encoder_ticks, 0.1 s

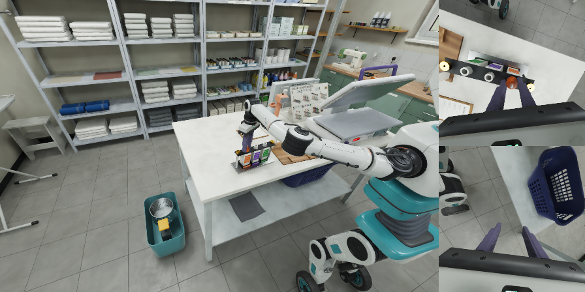R joints -43 19 23 130 -145 71 -72, 258 -360 728, 36 7 -93, 86 -41 31, 60. L joints 110 66 -112 64 -81 91 -150, 483 557 989, 0 0 -100, -56 83 0, 31. Torso joints 376. Base. Camera -244 915 1610, 76 -21 -61, -25 -97 3
1560,2259,2308,3529,396,2858,1227,60,3299,2803,777,2773,1124,3079,345,31,376,0,0,2048

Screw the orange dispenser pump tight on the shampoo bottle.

1560,2259,2308,3529,396,2858,1227,60,3299,2803,777,2773,1124,3079,339,43,376,0,0,2048
